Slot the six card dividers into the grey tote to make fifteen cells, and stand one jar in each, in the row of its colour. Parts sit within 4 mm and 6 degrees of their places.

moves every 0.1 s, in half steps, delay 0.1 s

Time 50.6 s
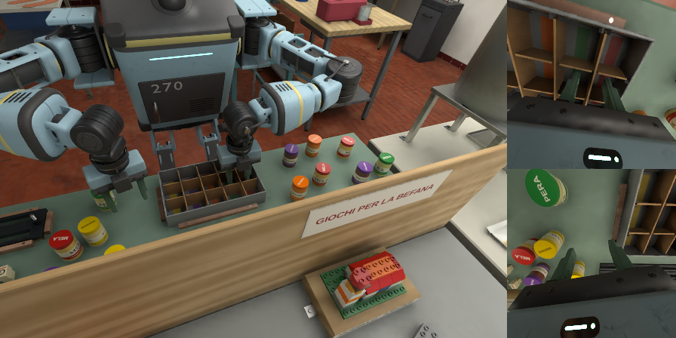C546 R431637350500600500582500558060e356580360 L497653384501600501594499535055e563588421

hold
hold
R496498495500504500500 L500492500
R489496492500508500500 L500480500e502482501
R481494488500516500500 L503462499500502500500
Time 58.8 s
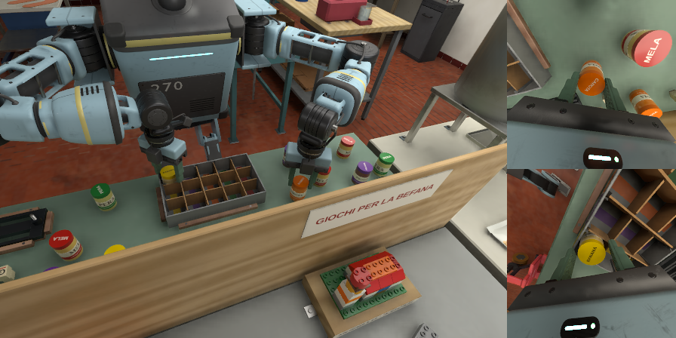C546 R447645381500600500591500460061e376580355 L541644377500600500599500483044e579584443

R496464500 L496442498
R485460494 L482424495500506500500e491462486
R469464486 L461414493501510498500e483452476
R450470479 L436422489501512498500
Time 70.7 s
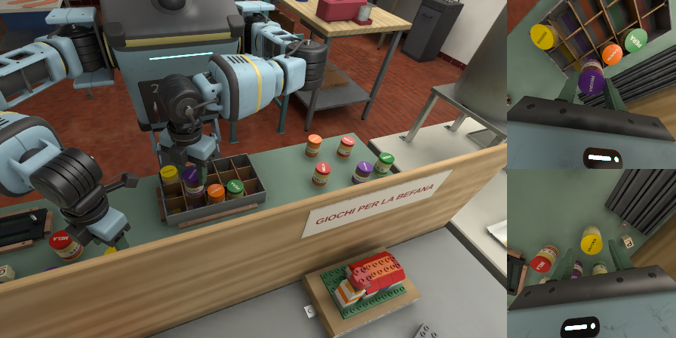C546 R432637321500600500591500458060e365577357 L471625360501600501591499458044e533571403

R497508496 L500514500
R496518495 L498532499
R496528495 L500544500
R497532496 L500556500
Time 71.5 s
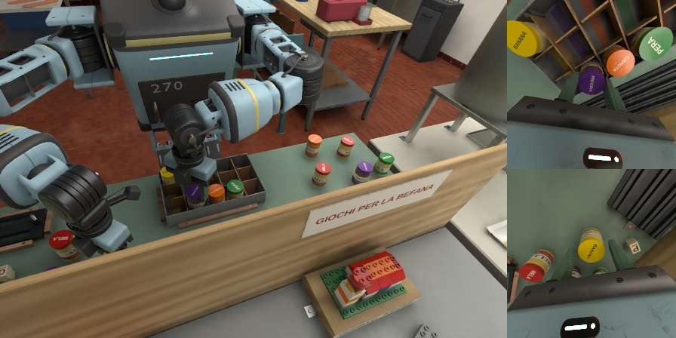C546 R431646320500600500591500458060e365582357 L470643360501600500591499458044e533580403

R500506500 L502516501500500500500
L502508501
hold
hold
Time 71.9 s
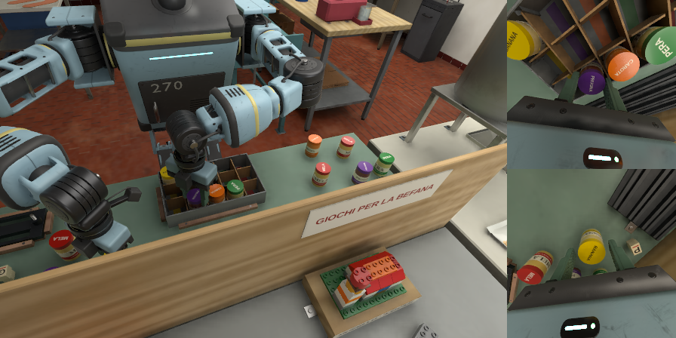C546 R431647320500600500591500458060e365582357 L471645360501600500591499458044e533581403

R500500500500500500460 L500506500500500500516
R500500500500500500460
R500498500500500500460
R500498500500500500460
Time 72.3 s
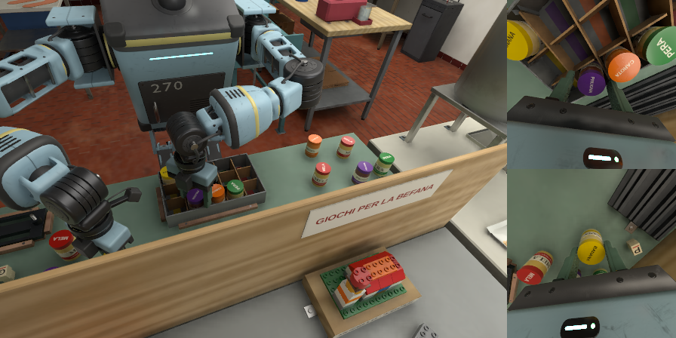C546 R431647320500600500591500458044e365582357 L471645360501600500591499458060e533582403

R500498500500500500490 L499498502
R500492500500500500490 L500488500
R500482500500500500490 L502474501
R500468500 L510454503
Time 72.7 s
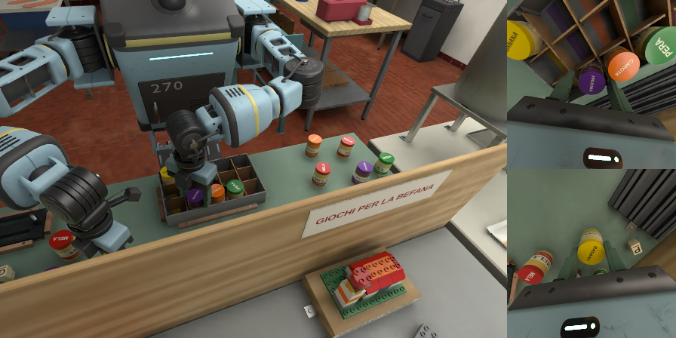C546 R431646320500600500591500458044e365581357 L471643360501600500591499458060e533580403

R501454503 L521438507
R504438509 L548440516e542464520
R509428518e498462504 L576452526e569466536
R515428532 L598468533
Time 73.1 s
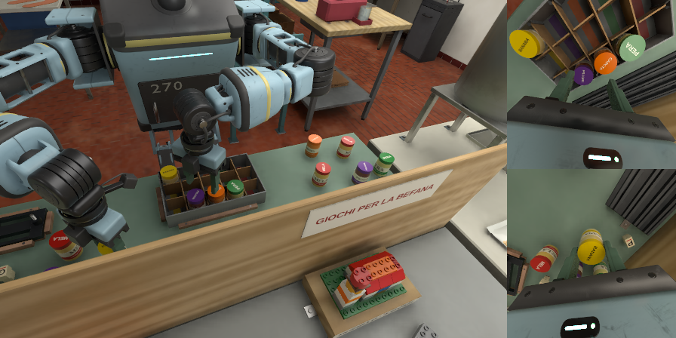C546 R432634321500600500591500458044e364576357 L480631363501600500591499458060e543574407

R520430544500498500500 L606480535
R524448558 L608494536
R528460567 L608498536
R529474574 L608502536e576502571
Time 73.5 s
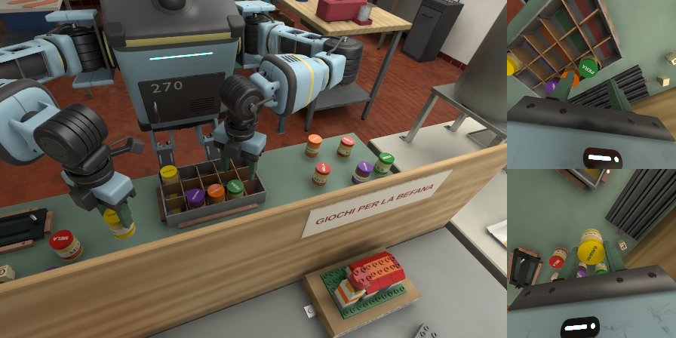C546 R437622333500600500591500459044e364570358 L503628371500600500591500458060e561574421

R532482578 L609502537e568500574
R533492578 L609502537e563504578
R533496578 L608502536e558508582
R532502578 L608504536e551508583
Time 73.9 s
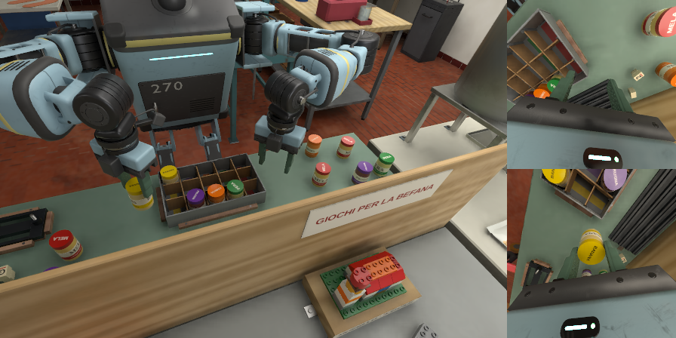C546 R443620350500600500591500459044e367568358 L526629379500600500591500458060e576575438

R533502576 L610502535e543510581
R530506568 L610506535e537510580
R524510558 L606510535e530508577
R517516541 L591514529
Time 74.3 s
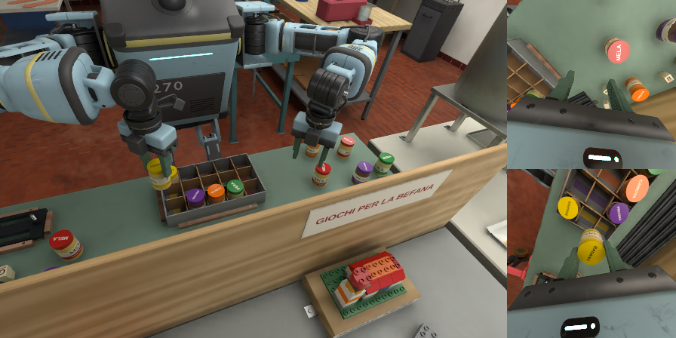C546 R450621365500600500591500459044e373567357 L550630387499600500591501458060e584577455

R509520525 L571518524
R505520512 L544526514
R501514503500498500500 L521526507
R500508500 L506520501
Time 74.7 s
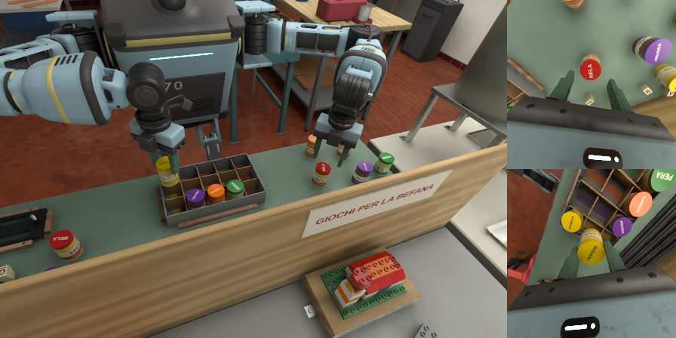C546 R451625368500600500591500459044e375568356 L560634391499600500591501458060e586579462

R500504500e500498500 L502510501
Re497494501
hold
R500498500
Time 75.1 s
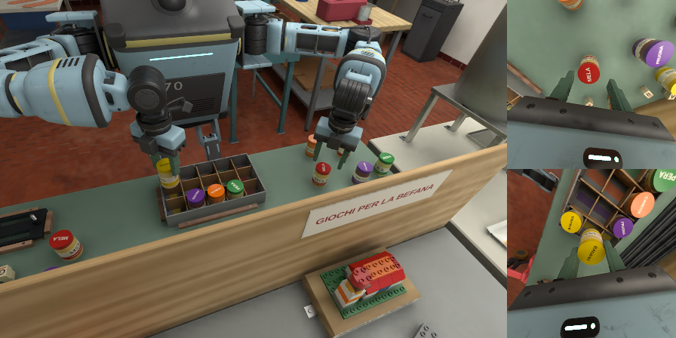C546 R451626368500600500591500460044e375568356 L560636391500600500591500458060e586580463

hold
R500500500500500500506 L498502499
R499504502 L497504501
R501514503 L495508502
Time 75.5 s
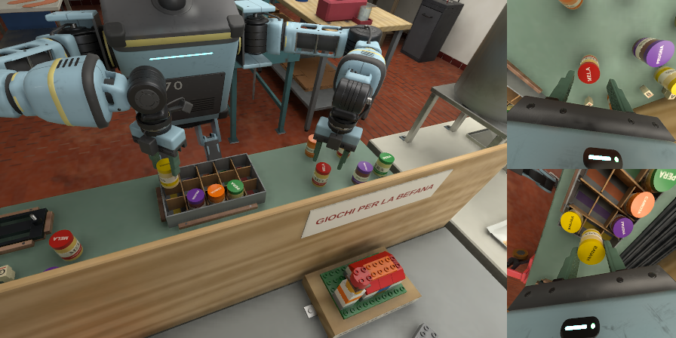C546 R451627368500600500591500459044e375568356 L560637391500600500591500458060e586580463

R501530503 L495516502
R500544500 L495524502
R500554500 L495528502
R500560500 L497526501
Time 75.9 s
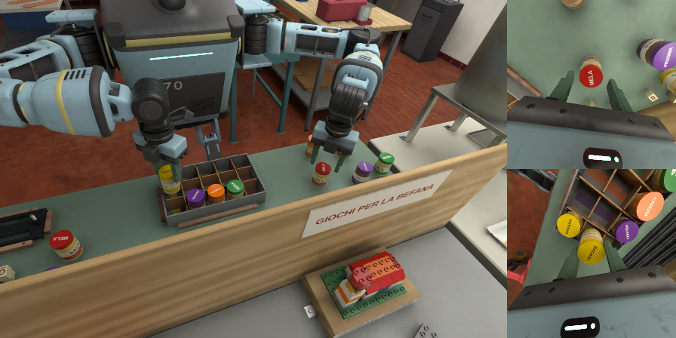C546 R451636368500600500591500459045e376573355 L559641391500600500591500458060e586582462

R500552500 L500522500
R500540500e505514498 L500516500
R500528500 L500508500
R500518500 L500504500
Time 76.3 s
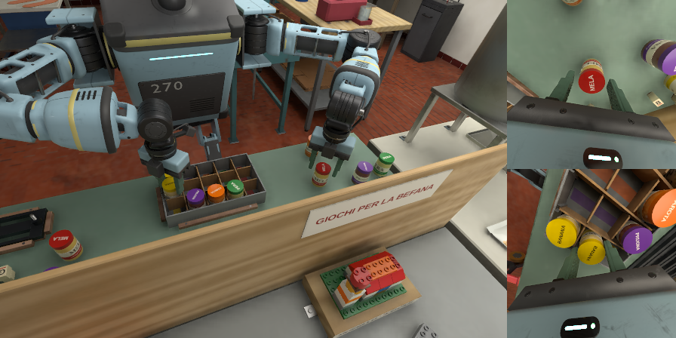C546 R451645369500600501591500460045e377578355 L559645391500600500591500458060e586583462

R500508500
hold
hold
R500506500499502502516 L500500500500500500460
L500500500500500500460
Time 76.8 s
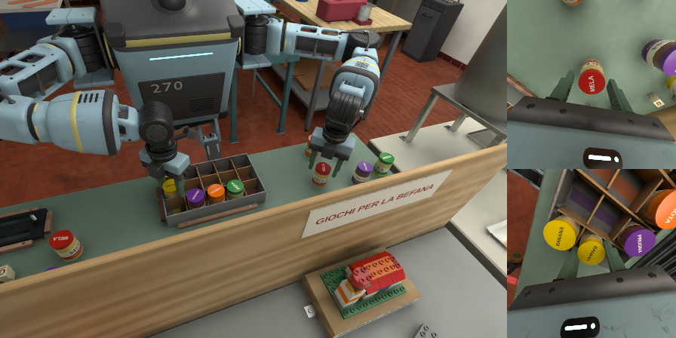C546 R451646369500600500591500459049e377578355 L559645391500600500591500458055e586583462

R498506499500500500500 L500500500500500500460
R497502501 L500500500500500500490
R497496501 L500494500500500500490
R497486501 L500484500500500500490
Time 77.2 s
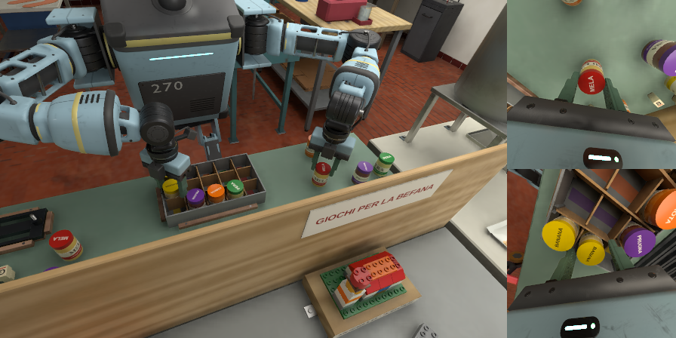C546 R451646369500600500591501459061e377578355 L559645391500600501591500458044e586583462

R495470497 L498462499
R490458493 L495440502
R473456479 L480422503e497466496
R449466460 L459416506
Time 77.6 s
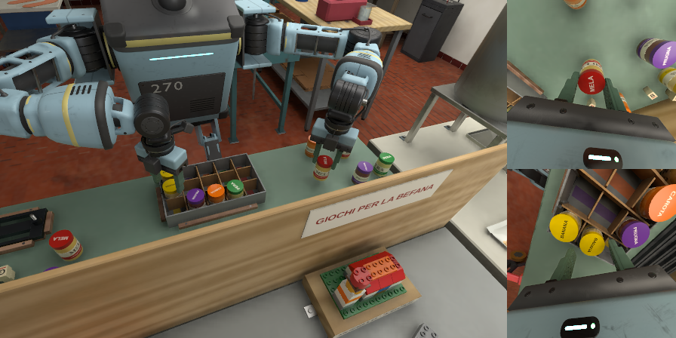C546 R448639366500600500591500459061e373575356 L557634392500600500591500458044e586579462

R429474445 L433422508
R417482439 L411444510
R414486435e420496528 L400466513
R415488433 L395482515
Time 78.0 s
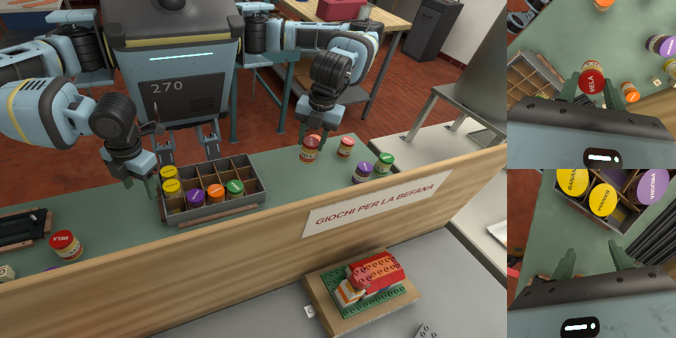C546 R432634354500600500591500459061e356574361 L540621394500600500591500458044e584573456

R416488436500502500500 L392494516e477480445
R414492435 L391502515e470482437
R414494435 L392508516503500499500e463484429
R416496436 L396512513e460486429
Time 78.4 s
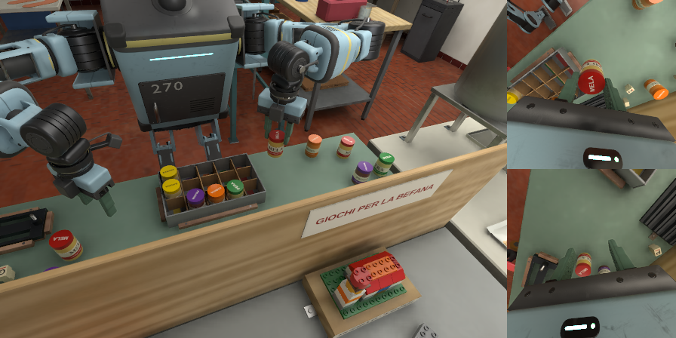C546 R414632340500600500591500458061e342575367 L517621397501600500591499458044e577570442

R425504440 L405518513
R437510451 L422520511
R458518469 L449524507
R480520483 L475522505
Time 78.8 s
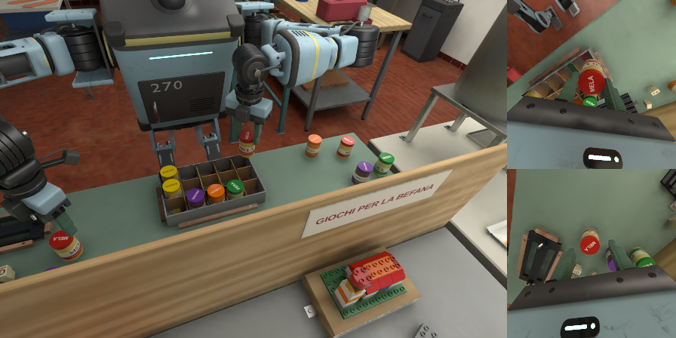C546 R400634329500600500591500458061e336577371 L500626399502600501591499458044e569569430

R493520492 L492520503
R498514499 L499514502
R500506500
L500500500
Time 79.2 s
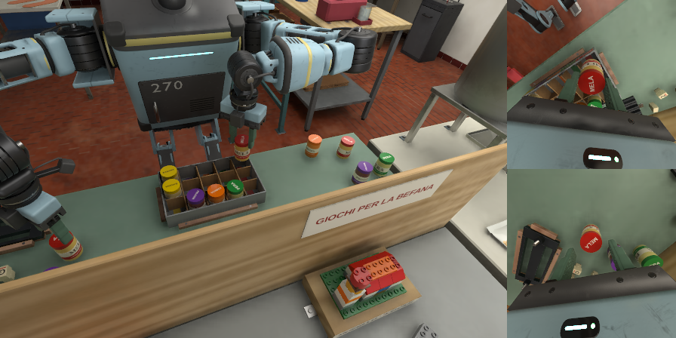C546 R399637328500600500591500458061e336578371 L499629399501600501591499458044e569571429

hold
hold
R500508500 L498506499500500500506
R499516502 L495518497
R497528501 L496536498
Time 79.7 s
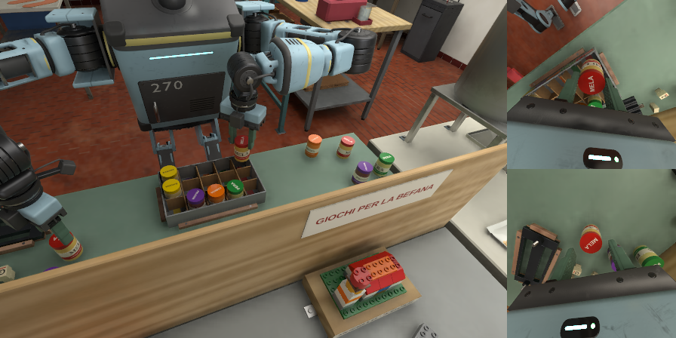C546 R399639328500600500591500458061e336578371 L499631399501600500591499458044e568572428

R498536499 L498550499499500502500
R500534500 L499552502e502528496
R502524501e501506498 L501546503e499520497
R500516500e500498500 L502534501
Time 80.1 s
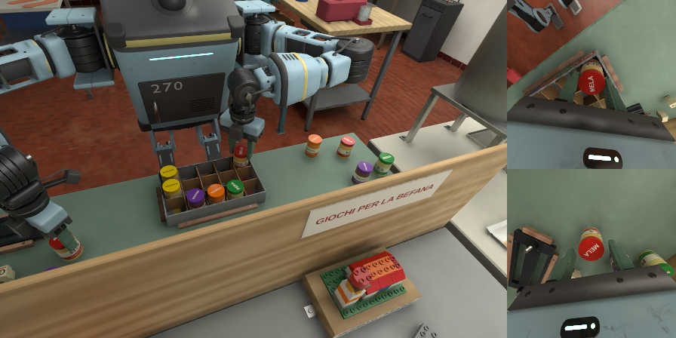C546 R399646329500600501591501458061e336581371 L498642399501600500591500458045e568578427

R501506498 L500520500
L500514500
hold
L500502500
hold
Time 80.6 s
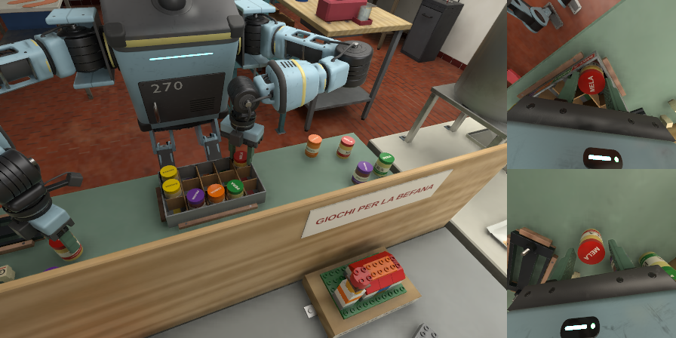C546 R399647328500600500591500458061e336581371 L498644399501600500591499458045e568579427

R500500500500500500460 L500502500500500500516
R498500499500500500460
R498500499500500500460
R500500500500500500460
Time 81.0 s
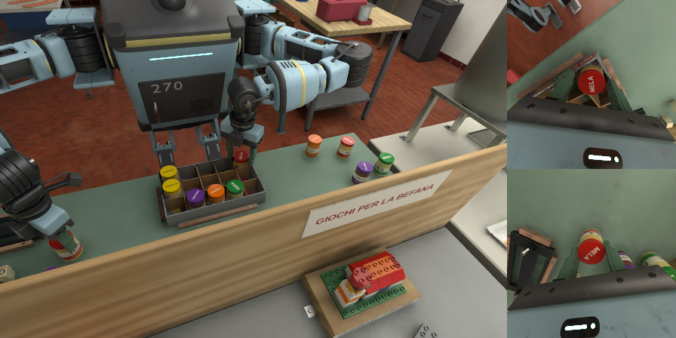C546 R399647328500600500591500458044e336581371 L498645399501600500591499458061e568580427

R500498500500500500490
R500488500500500500490 L500494500
R502472501500500500490 L500486500
R507444504 L502472501
R514422507 L505462503
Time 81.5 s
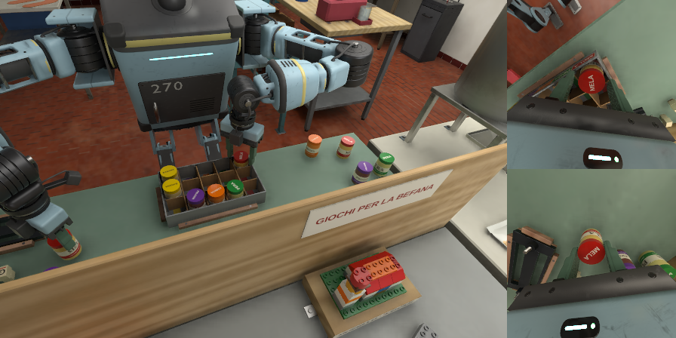C546 R399643328500600500591500458044e336579371 L498643399501600500591499458061e569578428

R535412516 L518460509
R559414526 L536462514
R583432536e548462473 L554468522
R596452541 L568476526
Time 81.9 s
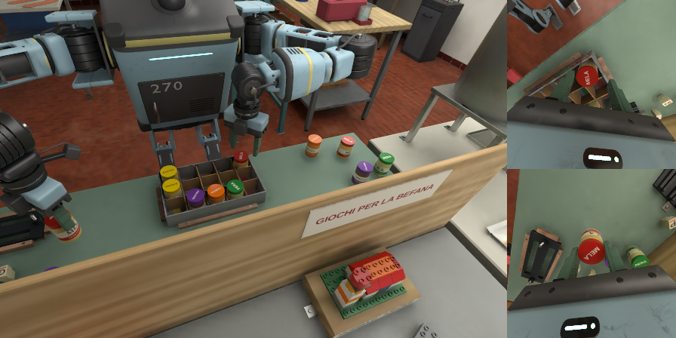C546 R408625332500600500591500458044e342572368 L503634401500600500591499458061e574574435

R601472544 L573484529e546494580
R603484545 L575488530e540494584
R605492546 L577492529
R606496547 L577494529
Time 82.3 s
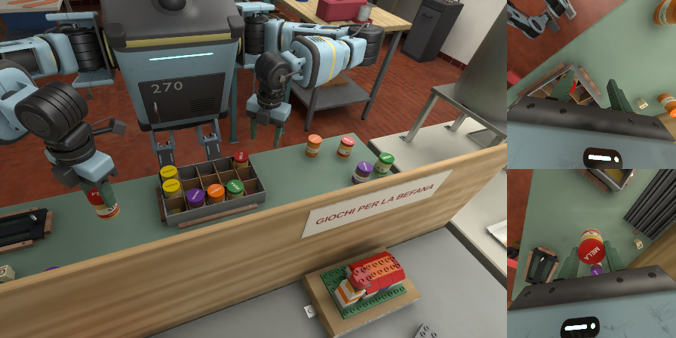C546 R427620341499600500591501458044e354568362 L517631407500600500591500458061e581574449

R606498547e591484478 L578496532
R605498546e597484483 L576498531
R605498546e599488488 L576500531
R604498548501498498500e600492494 L576502531
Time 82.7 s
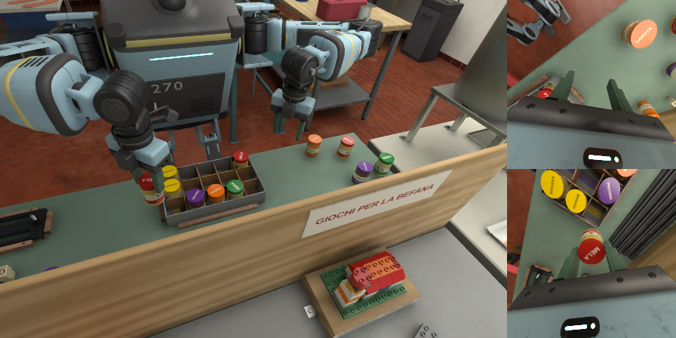C546 R453620352499600500591501458044e379565357 L536630414500600500591500458061e588577473

R606496548e601492501 L577502529
R605496546e602492508 L574504527
R605496546 L566508525
R602504547 L553514523
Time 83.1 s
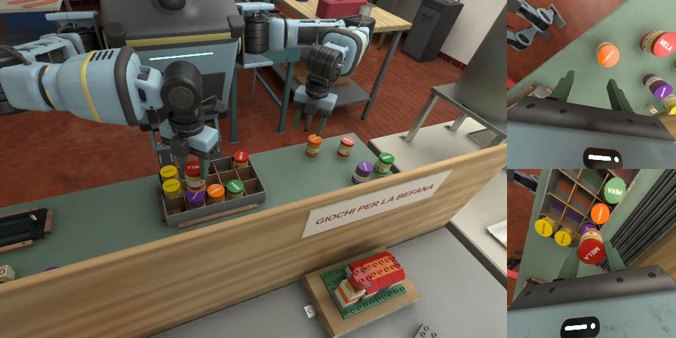C546 R476619362500600501591500459044e402564358 L552631421499600500591501458061e588580490

R602502547 L537514515
R598506545 L525518509
R588512539 L512518504
R570516530 L504514502
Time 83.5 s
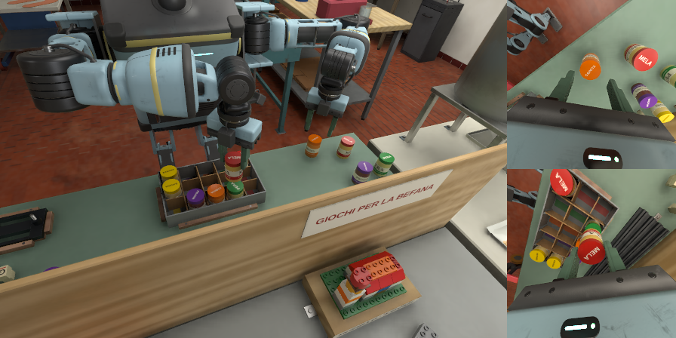C546 R497621371500600501591501459044e423565365 L559634424499600500591501458061e587582495

R544520519 L500510500
R519522507 L498506499
R506518501
R501510498
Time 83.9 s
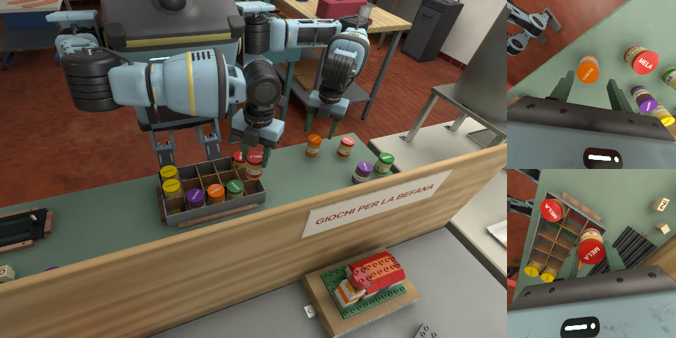C546 R506625375500600501591500459044e429568368 L559636424500600500591501458061e587582495

hold
hold
hold
R499504497500500500506 L497502501
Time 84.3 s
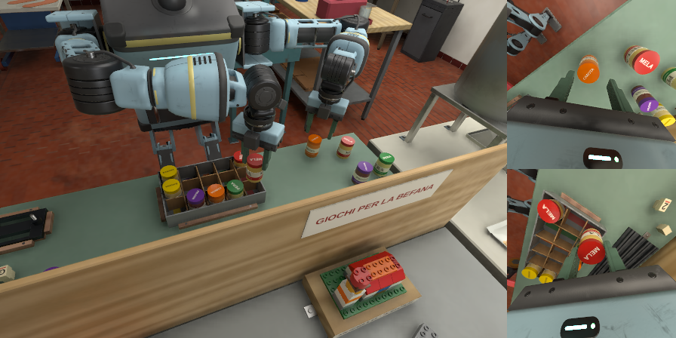C546 R506626375500600501591500459044e429568368 L559636424500600500591501458061e587582495

R498512495 L495508502
R498530495 L492518503
R500544496 L492526503
R499556497 L496532503
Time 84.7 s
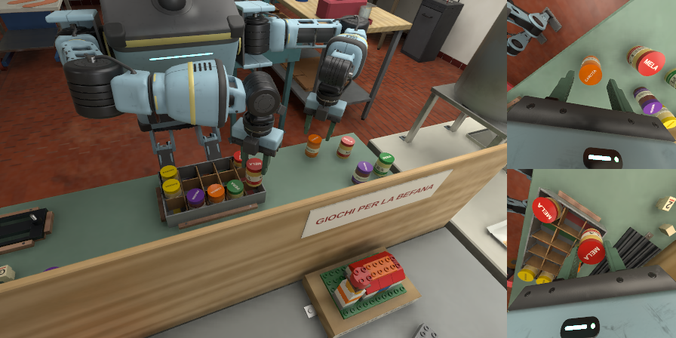C546 R506631374500600501591500459044e429570367 L558639424500600500591500458061e587583495

R500560500 L499530502
R500554500 L500524500
R499542502 L500516500
R500528500 L500508500
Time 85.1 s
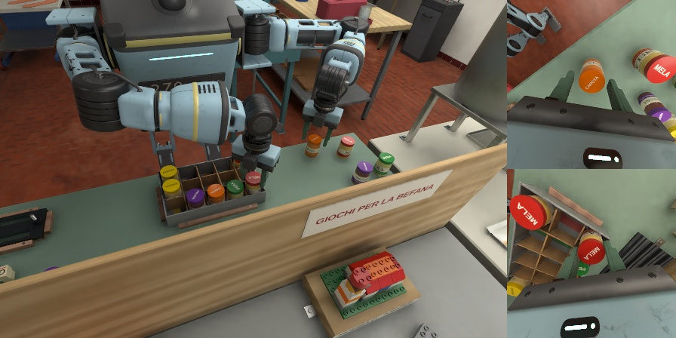C546 R506643374500600501591500459044e430577366 L558645424500600500591501458061e587584495

R500518500 L499504502
R500506500
R500504500 L500502500
hold
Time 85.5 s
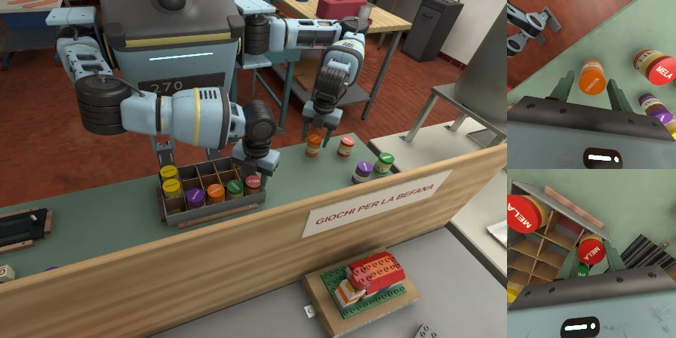C546 R506646374500600500591500459044e430579367 L558646424500600500591500458061e587584495

R500504500500500500500
R500506500500500500516 L500500500500500500460
L500500500498500499460
L500500500500500500460
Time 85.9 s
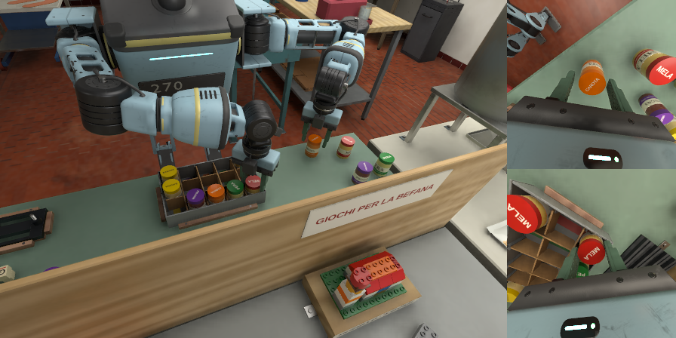C546 R505646374500600501591500459060e430579367 L558646424500600500591500458045e587584495

L500500500500500500460
R500500500 L501498498500500500490
R500490500e504486502 L501492498500500500490
R500476500 L501482498500500500490
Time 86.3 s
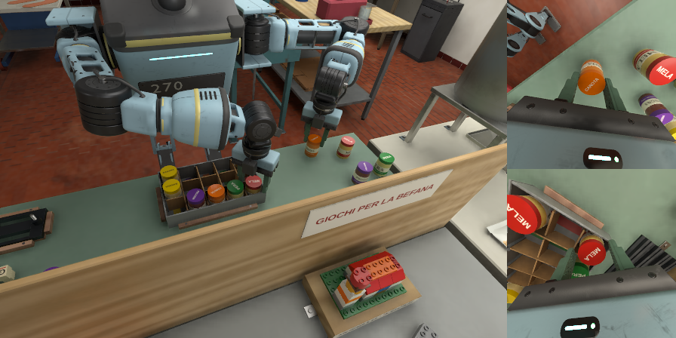C546 R506646374500600500591500459060e430578367 L558645424500600500591500458044e587584495

R496452498 L500464500
R488434494 L496448500
R469426482 L486430493
R448430466 L474424484
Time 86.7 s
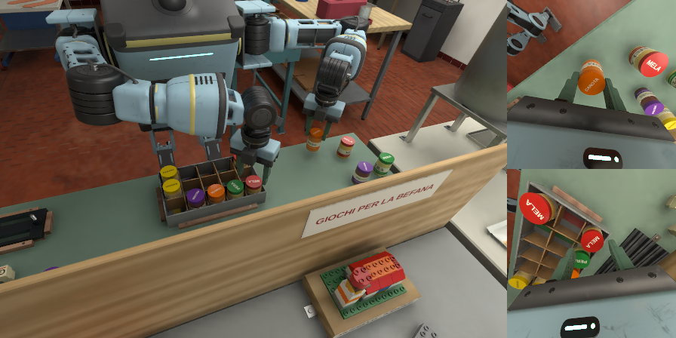C546 R504635373500600500591500459060e429573366 L557637424500600500591500458044e587583495

R427448450 L457428475e505472446
R415468442 L442438465e505464430
R410486439 L431454459
R410496439 L427468458
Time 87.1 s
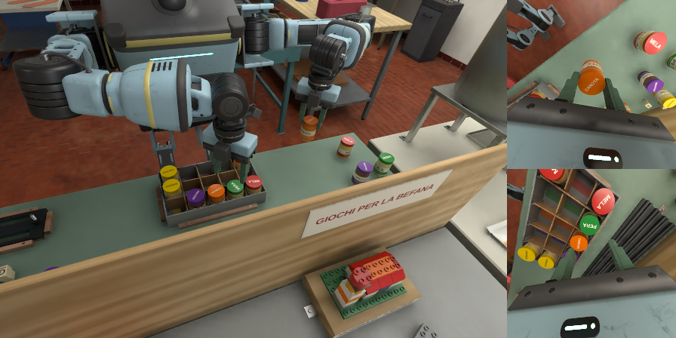C546 R486625361500600500591500459060e409567359 L545622417500600500591500458044e588576480

R410502439 L424480456
R409506441 L420488454500500500500
R409506441e416502492 L419494456
R408506438e418498498 L420496454
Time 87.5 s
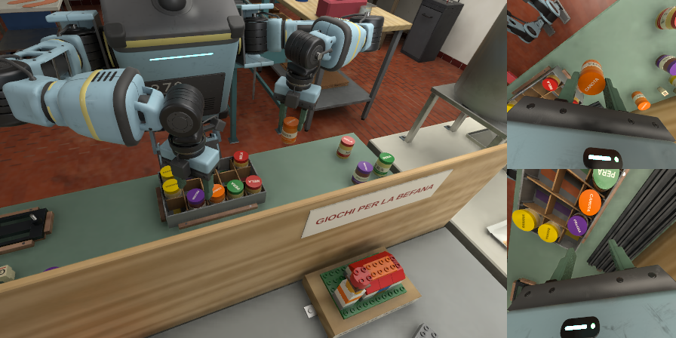C546 R466626348500600500591500459060e390568356 L528619407501600500591499458044e584571458

R410506439e420504501 L420496454e461476410
R408508438 L419498456e456478412
R410506439 L420496454e448478414
R407506440 L420498454
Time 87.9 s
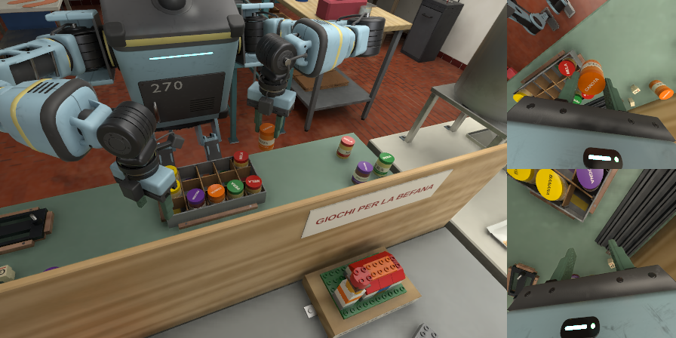C546 R447627335500600500591500459060e373569356 L512618397501600500591499458044e575566439

R407506440 L420498454
R410504439 L420498454500500500500
R410508439500502500500 L419502453
R410508439 L420502454e433494438
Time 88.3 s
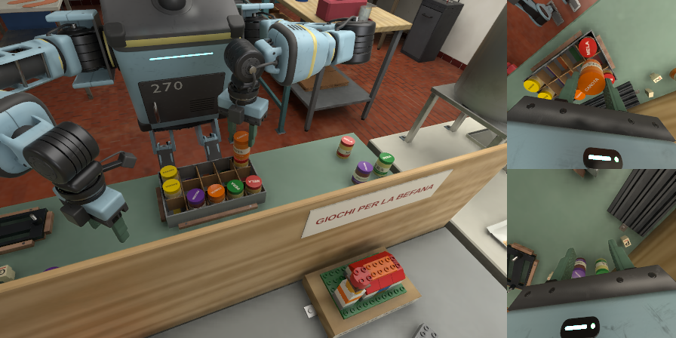C546 R427629322500600500591500459060e360573359 L494619386501600501591499458044e561565422

R411512442 L428506460e437494449
R414514444 L437508465e442500456
R429518454e477506510 L451514472e455506465
R444522464 L465518480e469510477
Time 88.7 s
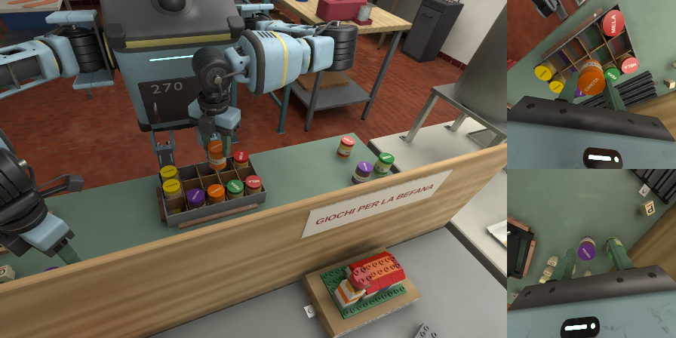C546 R409633310500600501591500458060e353575362 L481621379502600501591499458044e548565412

R469520477 L481518488e481504488
R486528493 L495520497
R497514496 L501508498
R500514500 L502508501
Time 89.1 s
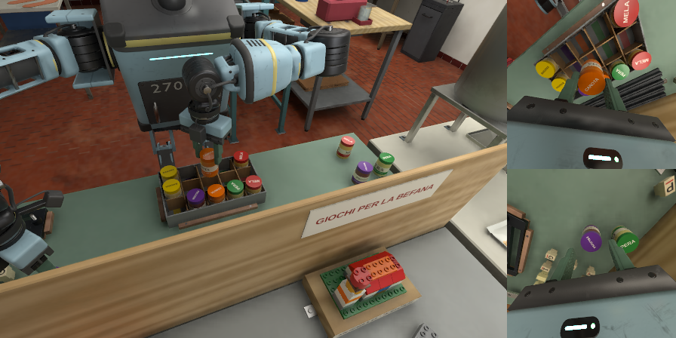C546 R404637307500600501591500458060e352576362 L478625377501600500591499458044e546566411

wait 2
R500500500
hold
L500500500500500500506
R498504499 L500506500
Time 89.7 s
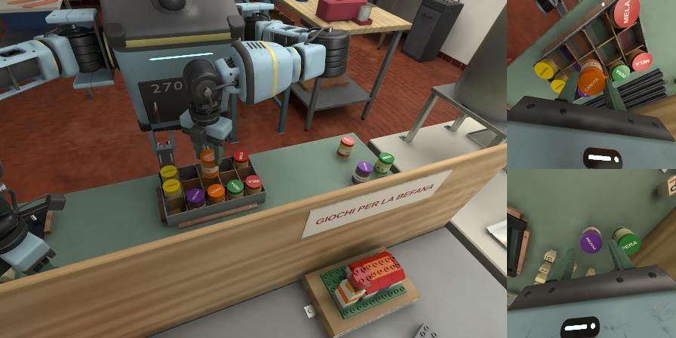C546 R404637307500600500591500458060e352577362 L478625377501600500591499458044e546566411

R498510499 L499514502
R498518499 L499530502
R498526499 L500544500
R498530499 L500554500499500502500
